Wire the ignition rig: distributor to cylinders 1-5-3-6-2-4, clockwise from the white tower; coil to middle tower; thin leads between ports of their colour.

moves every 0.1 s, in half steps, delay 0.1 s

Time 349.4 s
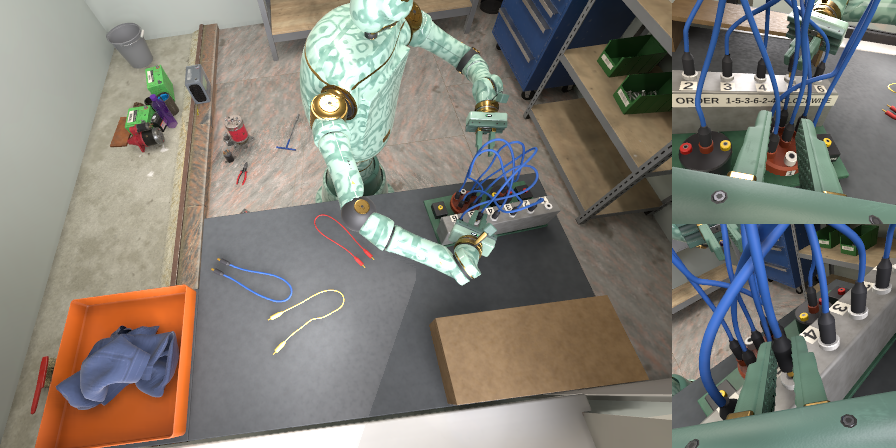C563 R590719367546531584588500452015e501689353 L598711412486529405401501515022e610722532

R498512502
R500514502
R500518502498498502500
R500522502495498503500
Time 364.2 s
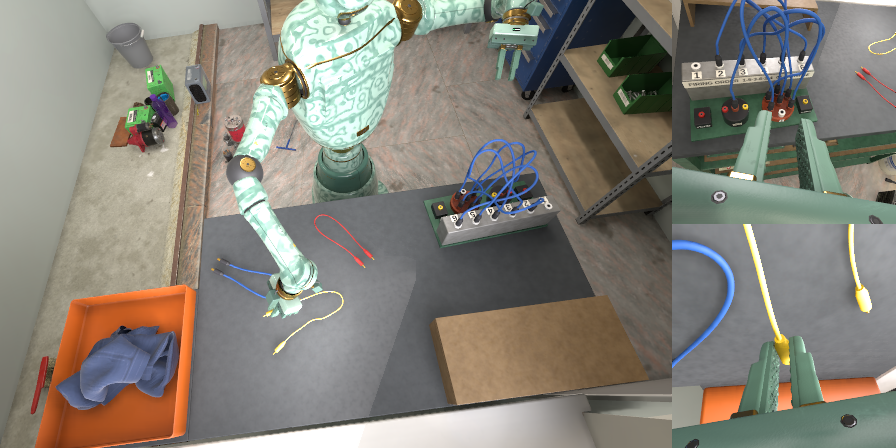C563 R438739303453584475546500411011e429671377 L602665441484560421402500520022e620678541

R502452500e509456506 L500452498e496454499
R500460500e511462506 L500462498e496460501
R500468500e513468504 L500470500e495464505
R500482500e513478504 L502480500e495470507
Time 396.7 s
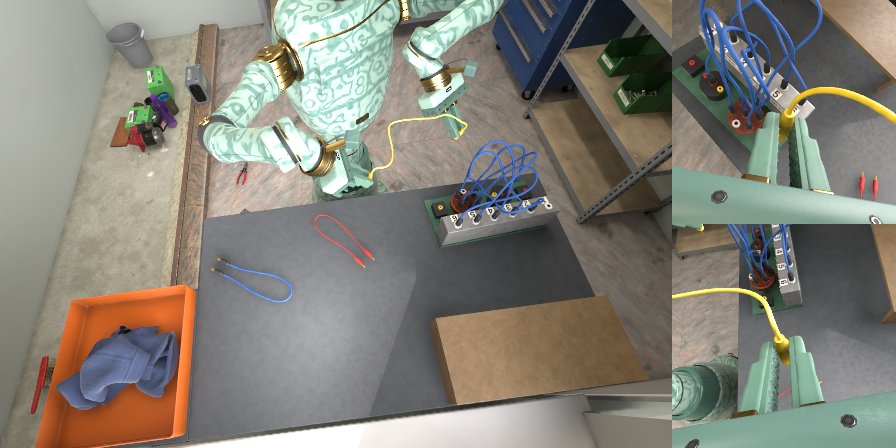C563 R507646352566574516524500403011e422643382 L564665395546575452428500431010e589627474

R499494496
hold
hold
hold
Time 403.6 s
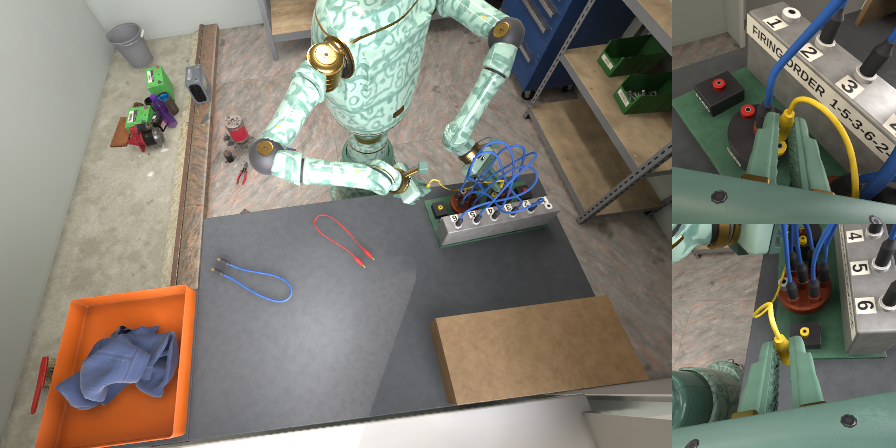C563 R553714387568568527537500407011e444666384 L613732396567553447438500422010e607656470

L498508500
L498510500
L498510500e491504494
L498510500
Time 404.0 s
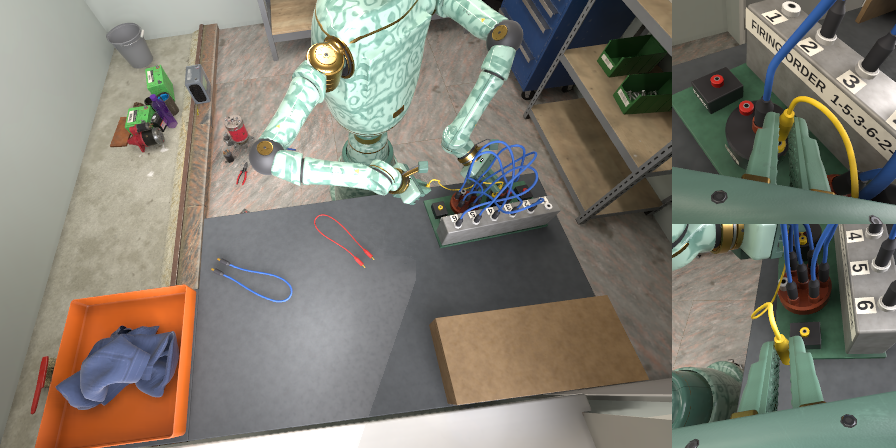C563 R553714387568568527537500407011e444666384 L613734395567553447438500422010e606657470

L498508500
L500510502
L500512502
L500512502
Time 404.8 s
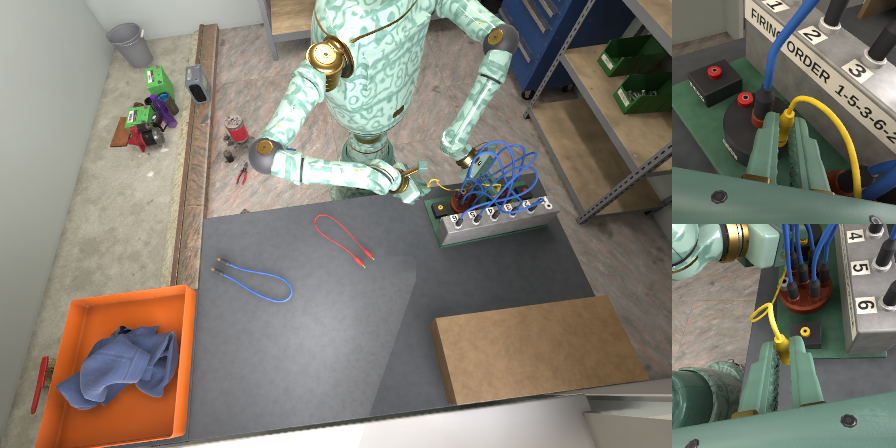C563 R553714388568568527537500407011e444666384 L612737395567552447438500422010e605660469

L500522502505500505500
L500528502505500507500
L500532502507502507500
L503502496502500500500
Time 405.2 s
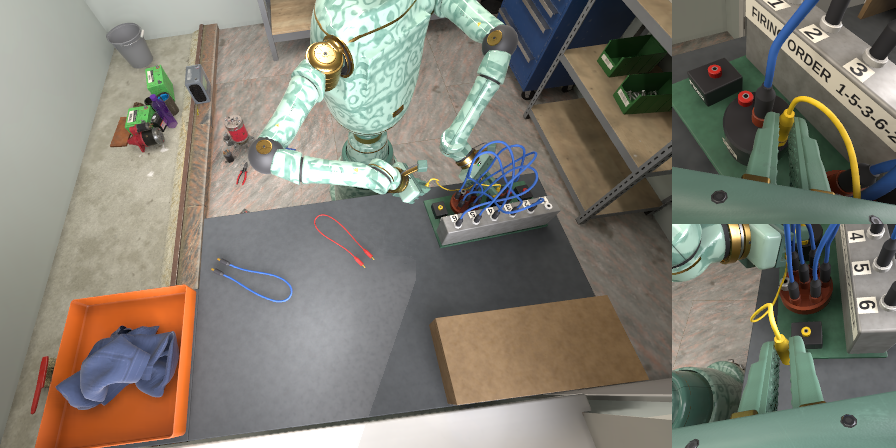C563 R553713388569568527537500407011e444666384 L612738395567552447438499422010e605661469

hold
hold
hold
hold
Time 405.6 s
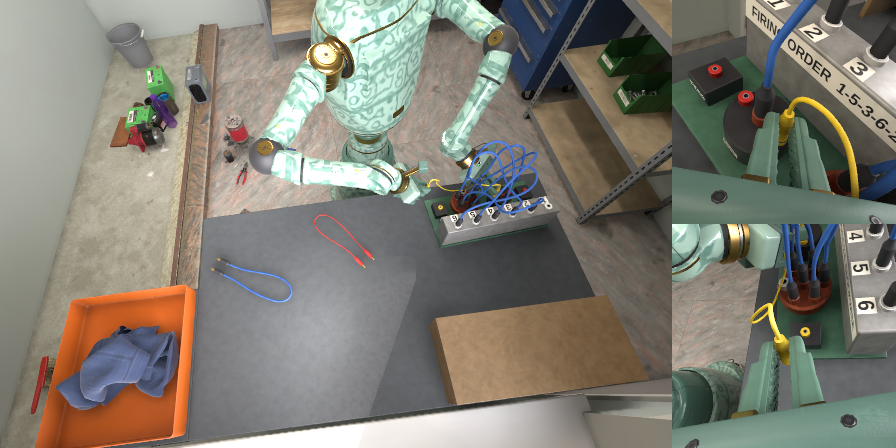C563 R553713388568568527537500407011e444666384 L612738395567552447438500421010e604660469

hold
L503500496498500500500
L503496496e491492494
hold
L503496496496502497500
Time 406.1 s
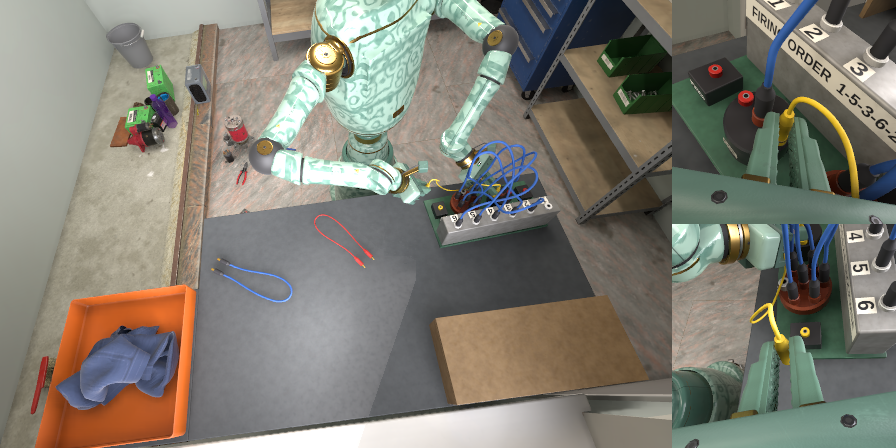C563 R553713388568568527537500407011e444666384 L612738395567552447438500421010e604659469

hold
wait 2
L500500500500500500500
hold
hold
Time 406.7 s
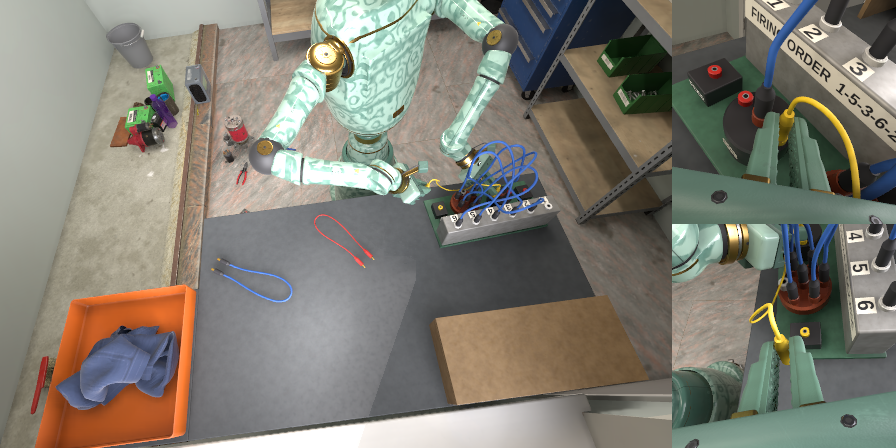C563 R553714387568568527537500407011e444666384 L612738395567552447438500422010e603659469

hold
L500500500500500500510
L500500500500500500508
hold
hold
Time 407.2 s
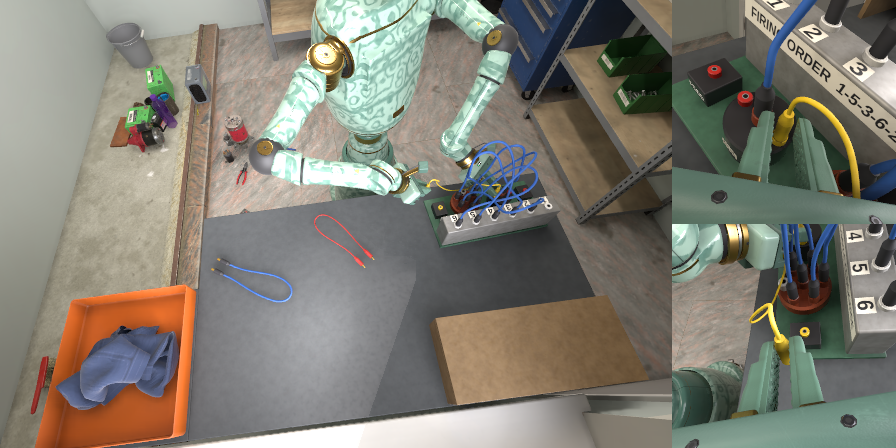C563 R553714387568568527537500407011e444666384 L612738395567552447438500422018e603659468

L498498502
R502504500 L490494508
R508510501500500498500 L479488517498500500500
R524528504501500494500 L470476523
R540546503504500489500 L465462526
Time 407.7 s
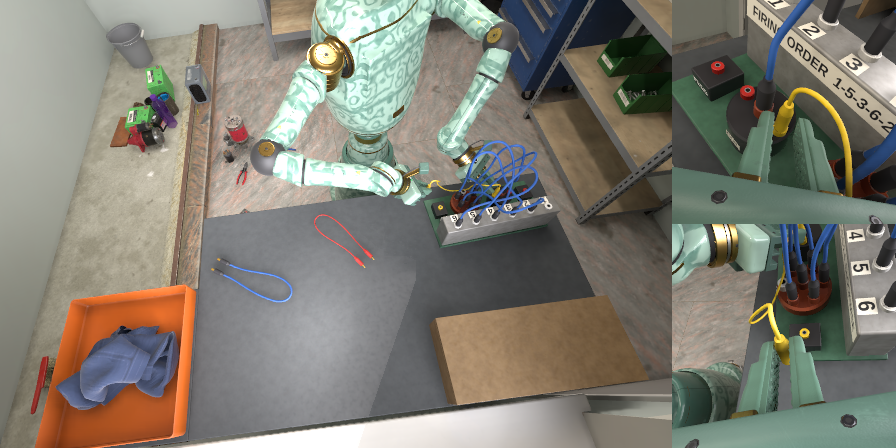C563 R555715388569567527537500407011e445666384 L609736397567551446438499422018e603657468

R552558503504500487500 L470444523
R556562504505502485500 L479426517
R548554504504502487500 L488424510e496434510
R534542502502502490500 L495432505
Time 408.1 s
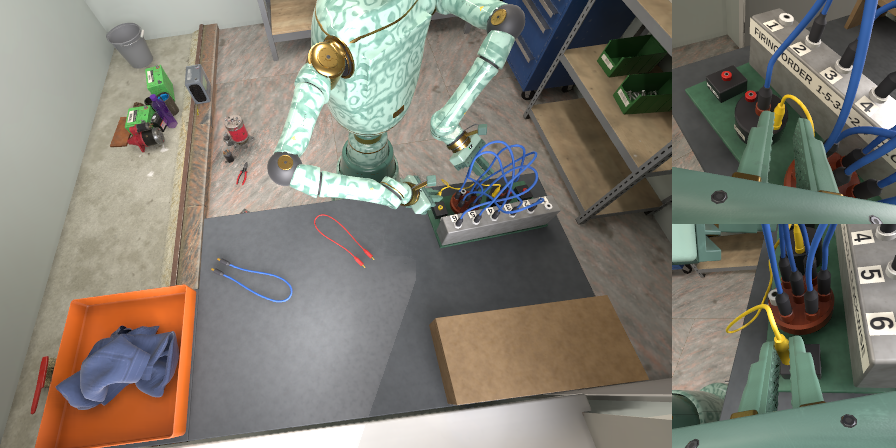C563 R566728388576558530537500407011e454675382 L603723402567551446438499422018e603646469

R520530501 L498446502
R510518502500500498500 L500464500
R506508501 L500480502
R502502500
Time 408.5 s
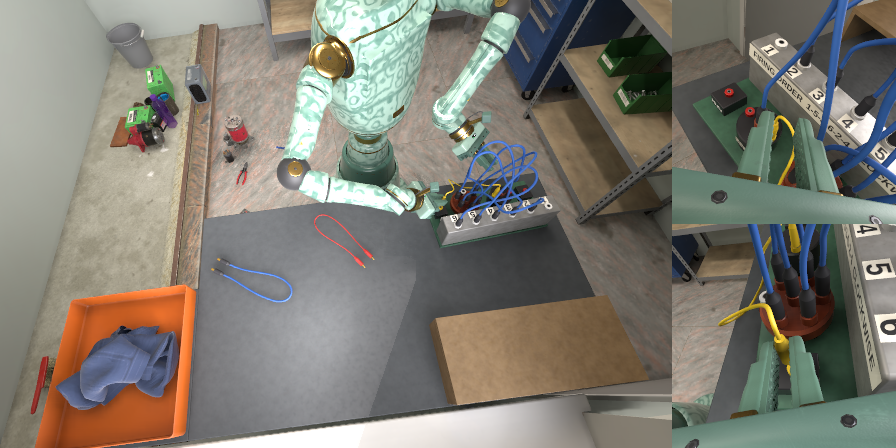C563 R570734389578555530537500407011e459681382 L603713402567551446438499422018e603637471

L500498500
hold
hold
R498502500500500498500
R498506500
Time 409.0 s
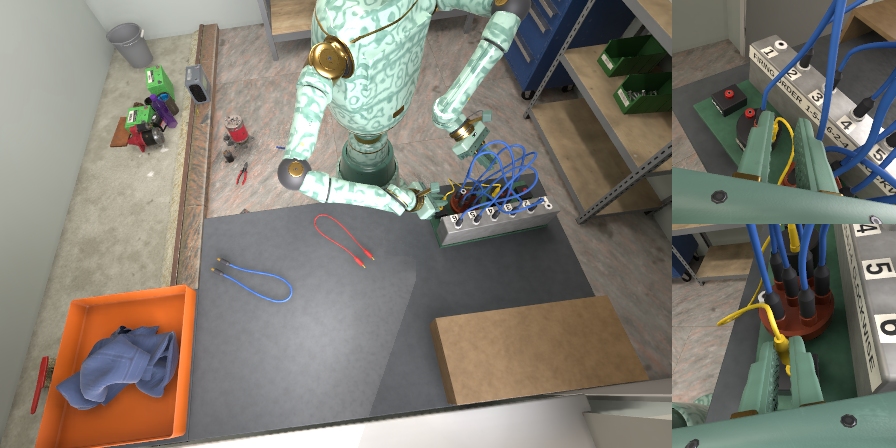C563 R571734388578555530537500407011e459681382 L603712402567551446438500422018e603636472

R498510500
R500510500
R500510500
R500508500
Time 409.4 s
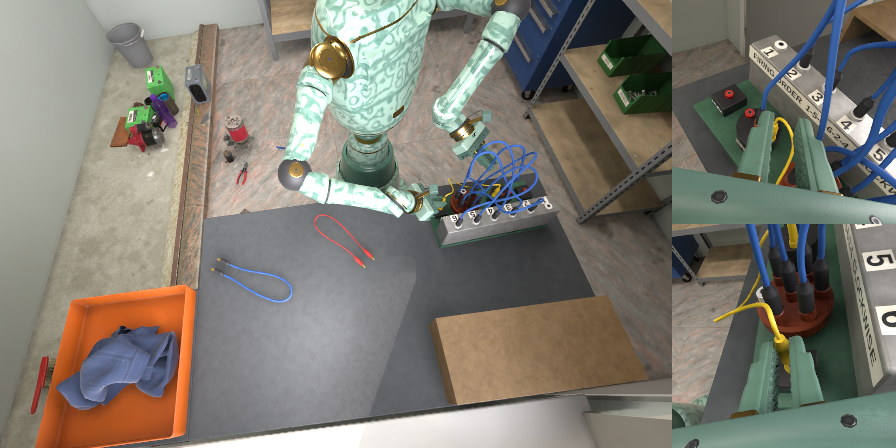C563 R570736388578555531537500407011e459683382 L603712402567551446438500422018e603636472

R500508502
R500510502
R500514502
R500518502
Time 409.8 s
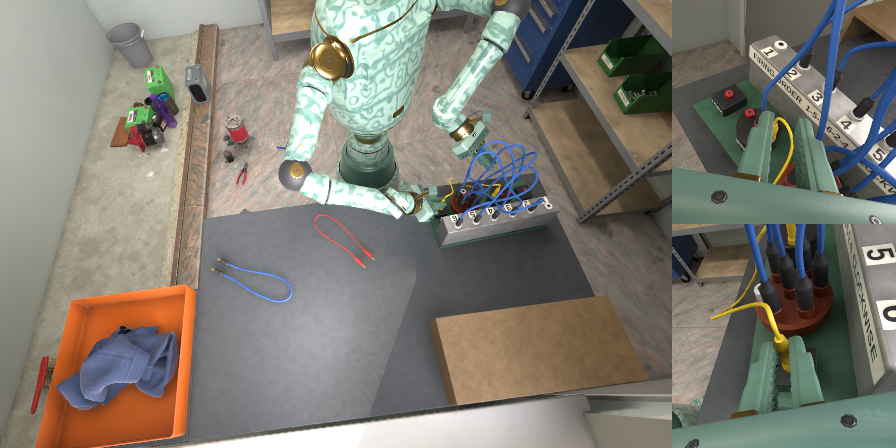C563 R570738388579554530536499407011e459684383 L603712403567551446438500422018e603636472

R500518502499500504500
R500522502
R498526502499500506500
R498528502501500508500
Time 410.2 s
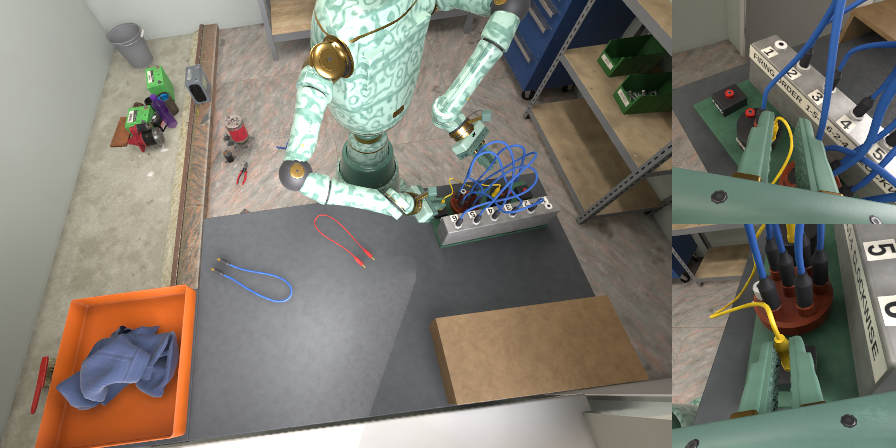C563 R570739388579554530536499407011e459684383 L603712403567551446438500422018e603636472

R498530502
R498530502499500508500
R498536502496500510500
R502502498500500500500
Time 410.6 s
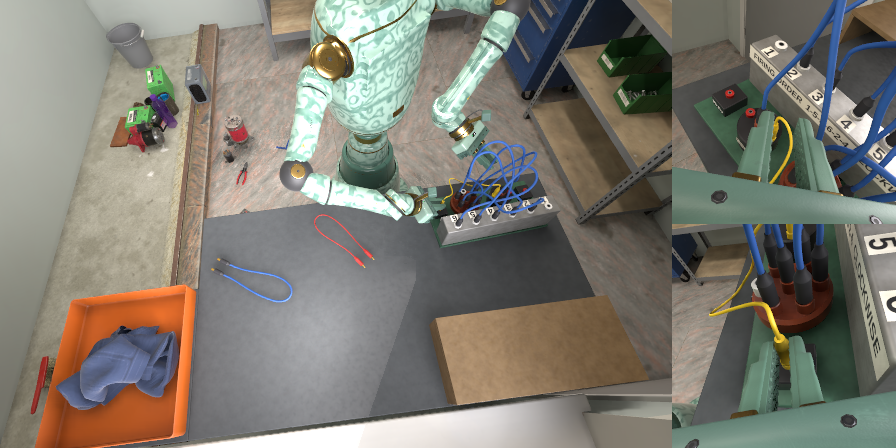C563 R570740388578554530536499407011e460685383 L602712403567551446438499422018e603636472

hold
hold
hold
hold
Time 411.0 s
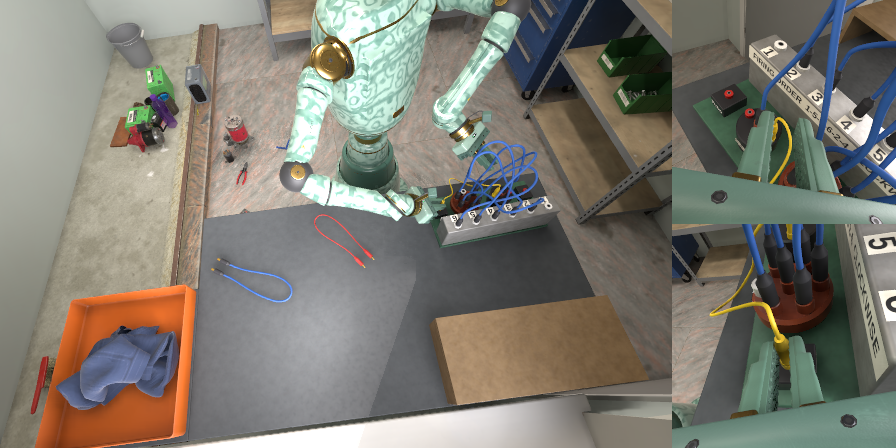C563 R570740388578554531537500407011e460685383 L603712402567551446438500422018e603636472

hold
R502498498500500500500
R502496498500500498500
hold
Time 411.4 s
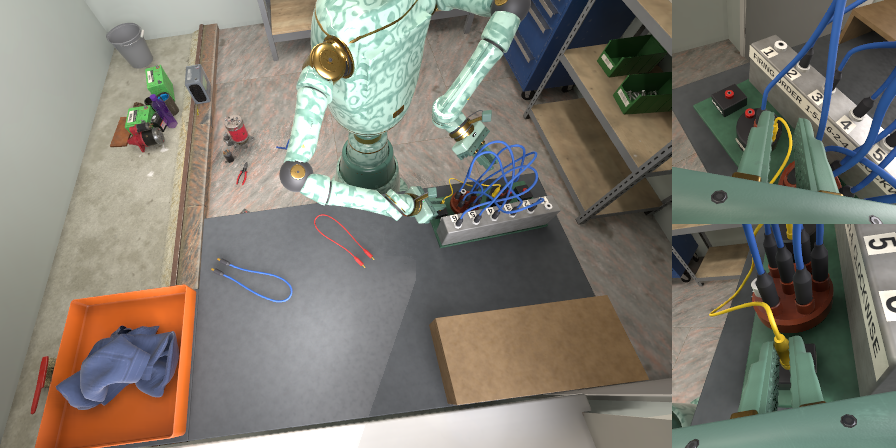C563 R570740388578554531537500407011e460685383 L603712402567551446438500422018e603636472

hold
hold
R502496498500502498510
R502496498500502498507
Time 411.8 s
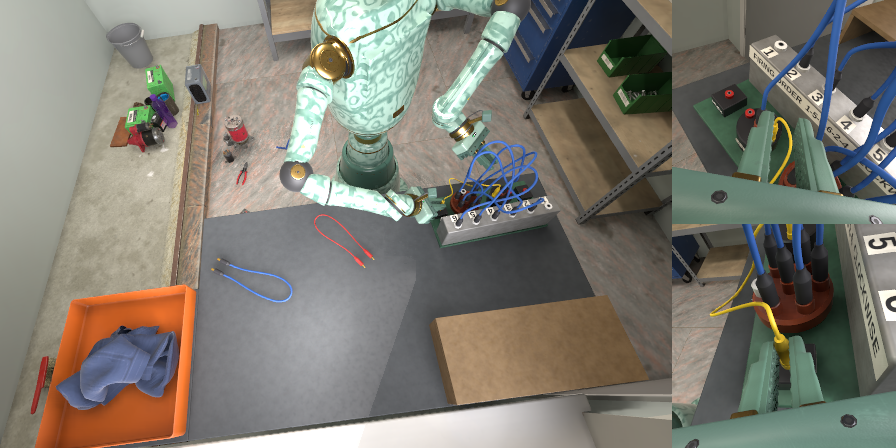C563 R570740388579554531537500407014e460685383 L603712402567551446438500422018e603636472

hold
hold
R491496494 L495500503
R479490482 L488498510
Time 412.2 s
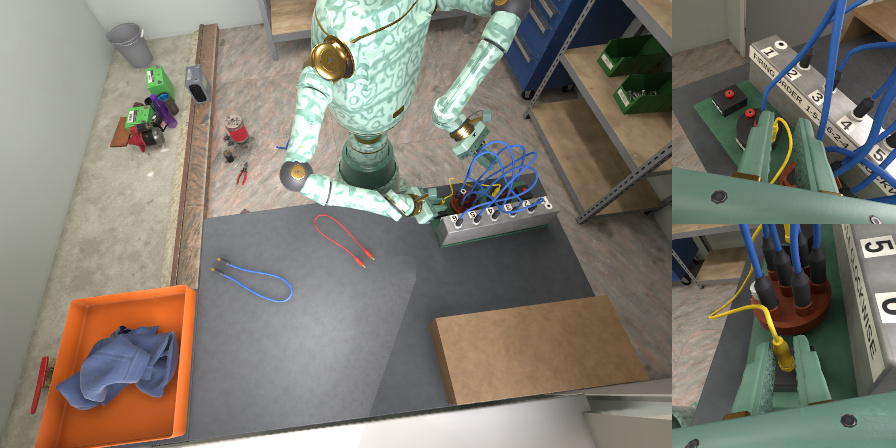C563 R571739387579553530536500407018e460685383 L603712403567551446438500422018e603636472

R467474470500494500500 L481492515
R460448463500488500500 L479484519
R463426467500482500500 L479478517
R472408475500478500500 L481472515
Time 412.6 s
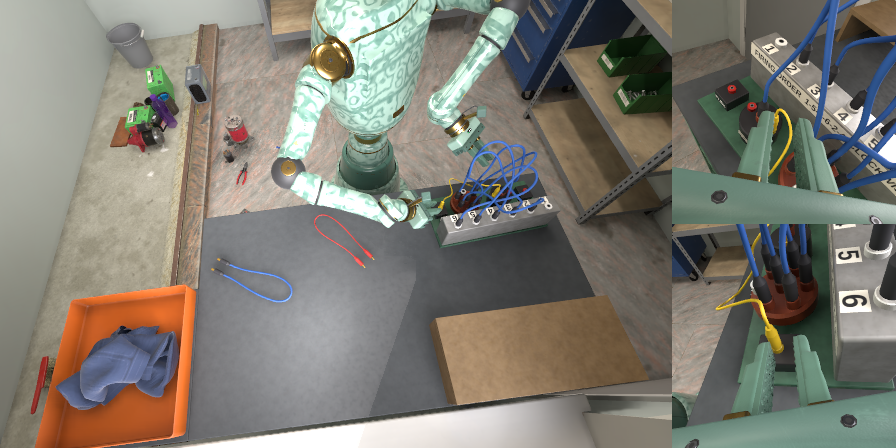C563 R563731381577553535541500409018e455682383 L599710406567551446438500422018e601634472

R481396480500478500500 L485468514
R486392485500478500500 L490466510
R490392490500478500500 L490464508
R493392495500480500500 L490464508
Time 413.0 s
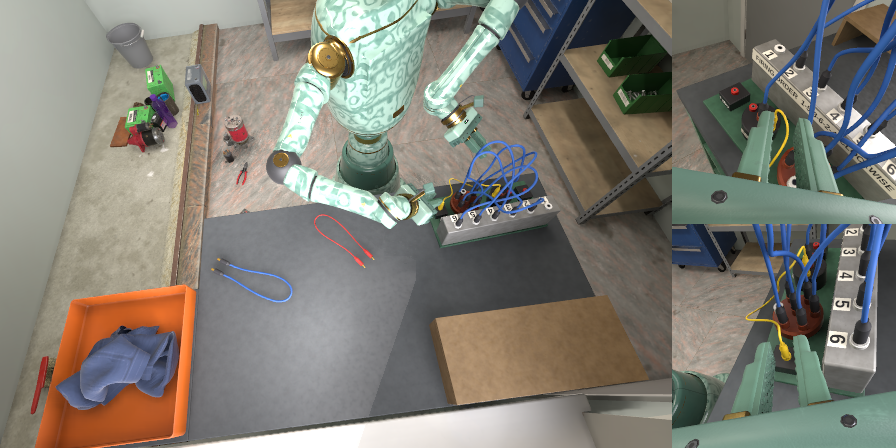C563 R559708377570553547556499417018e454674382 L596703408567551446438500422018e600628474

R496390497500482500500 L493464507
R498390500500484500500e522458488 L495464505
R498392500502486500500e526460488 L495462503500502500500
R498392498502490500500e526462490 L497462504
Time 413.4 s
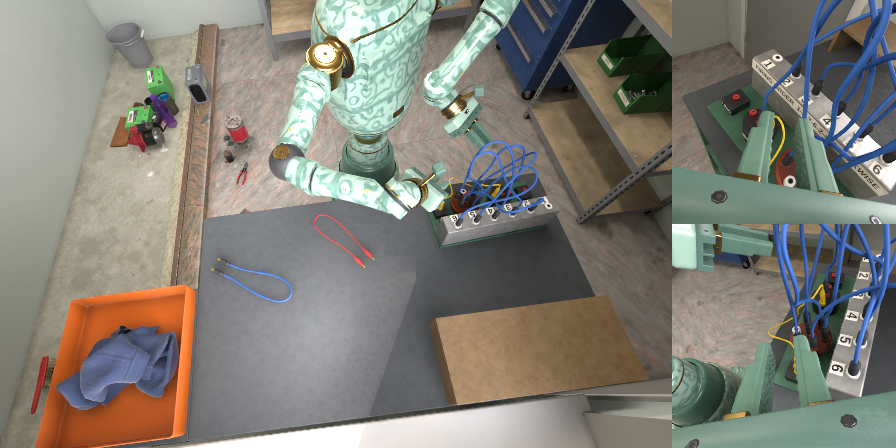C563 R557684376564553556566499425018e457666379 L594695409567551446438500422018e600623476

R500400500500494500500e524464492 L498466502
R500414502 L500472502
R502434502500498500500 L500476500
R502454500 L500482500
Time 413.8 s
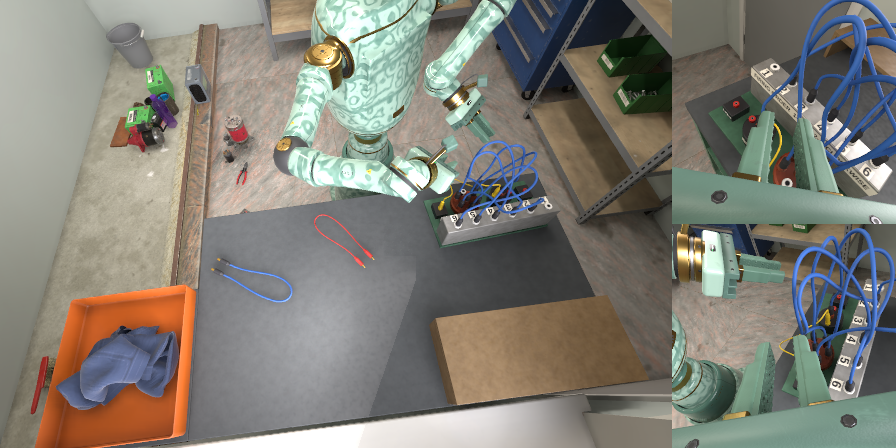C563 R557664376561554558570499428018e462658377 L594688410567551446437500422018e601618479

R500472500 L500490500
hold
R500498502
hold
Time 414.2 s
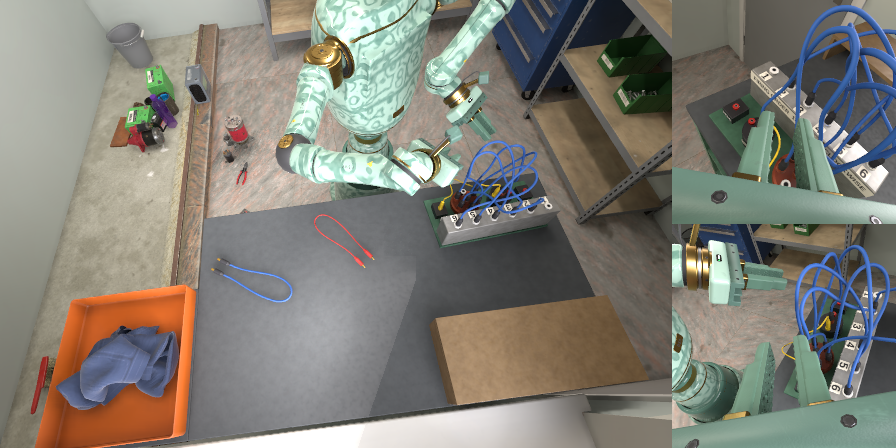C563 R557659376561554559570499429018e464656377 L594686410567551446437500422018e601617480

hold
L491494517500496500500
L482490531502494500500
L480490533502496500500
L483492526500496500500
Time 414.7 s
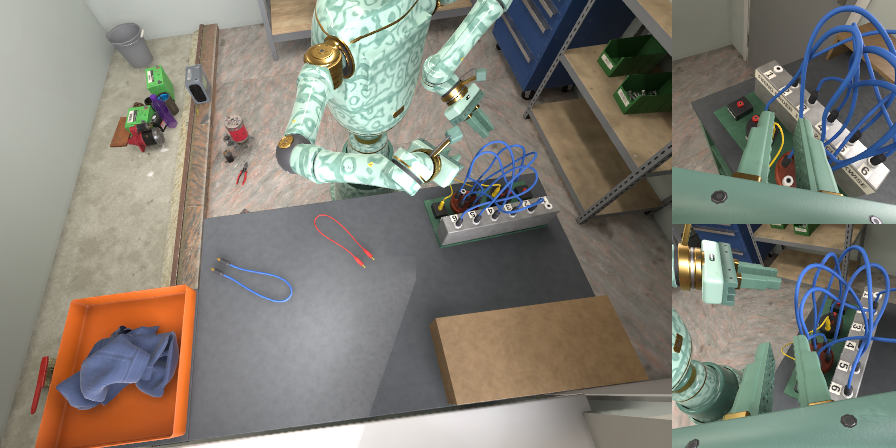C563 R557659376561554559570499429018e464656377 L592686413568551448439500421018e599615481

L491496515
hold
hold
hold
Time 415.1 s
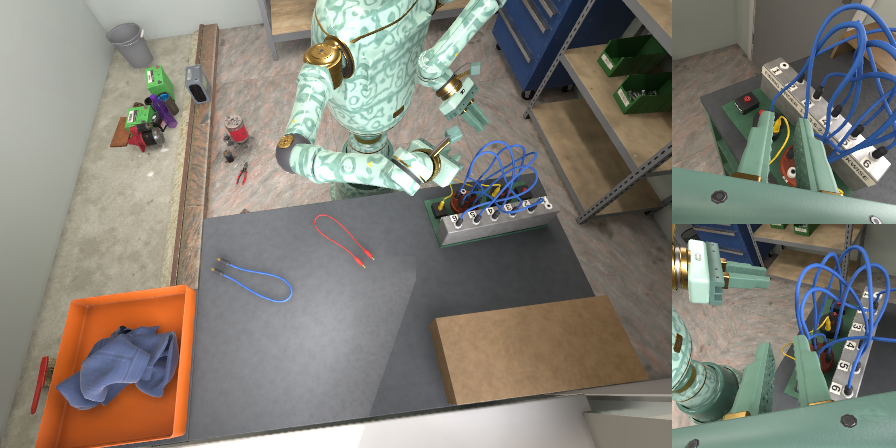C563 R557659376561554559570499429018e464656377 L590685416569551449440500420018e598614481

B500499498
B500498493
B501496485
B502494477
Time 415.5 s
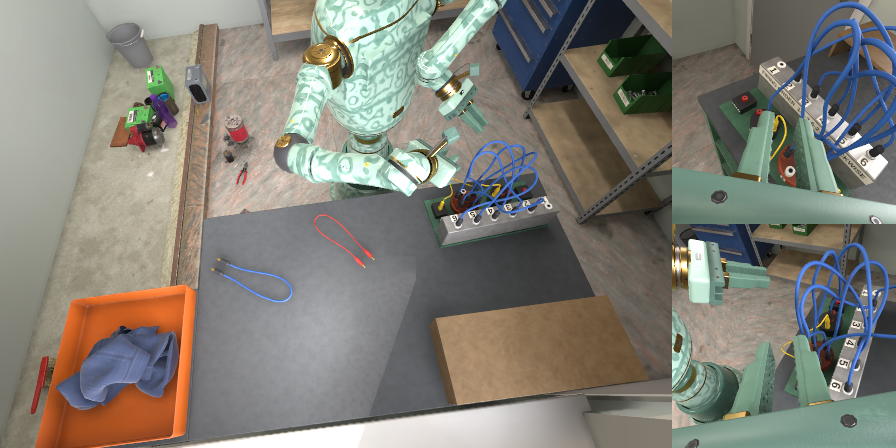C563 R555659375561554558569499427018e463656377 L589685415568551448439500421018e598614480

B502491469
B502489462
B503487456
B503486449
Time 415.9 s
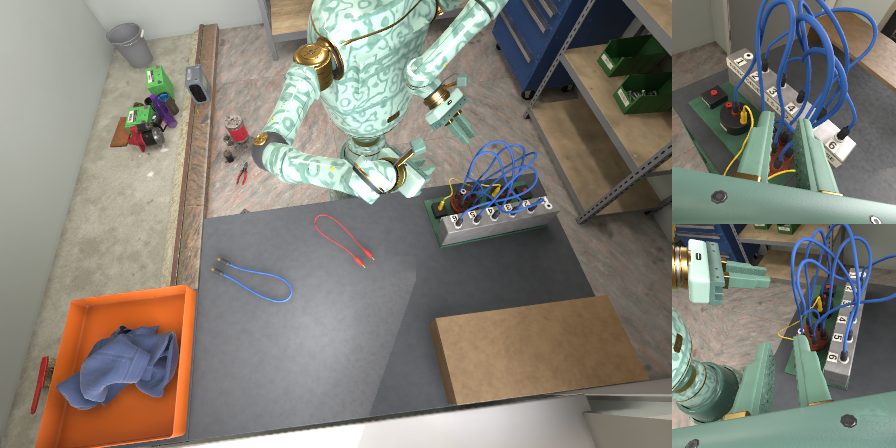C563 R539659368567554551561499421018e449656379 L576685404562552441431500427018e593614470

B503484443
B503482438
B503480433
B503479428
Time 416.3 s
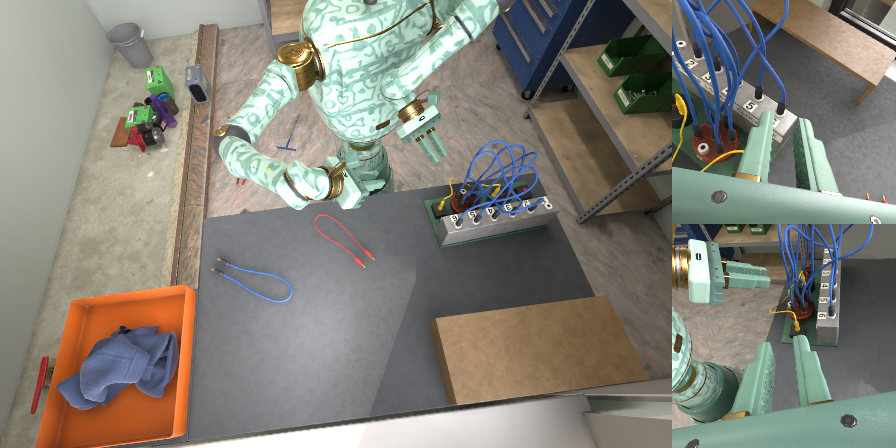C563 R509659360575554538546499411018e424656387 L553685389551552431419500441018e582614451

B504479425
B504478422
B504477420
B504477419
